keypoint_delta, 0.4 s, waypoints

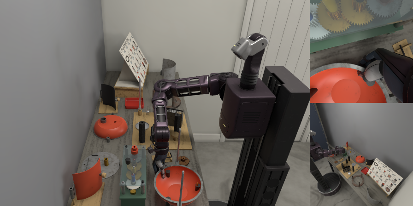R 60 924 860, 36 68 -64, -44 73 52, 0, tips 12 39 101, 21 48 105, 6 50 105, -9 36 51, -18 34 45. Base. Camera 983, 1 52 85, 100 -3 0

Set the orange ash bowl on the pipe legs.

R498472503503495497504496496t507528482i494476486m498476485r500500498l500501499 B500500500
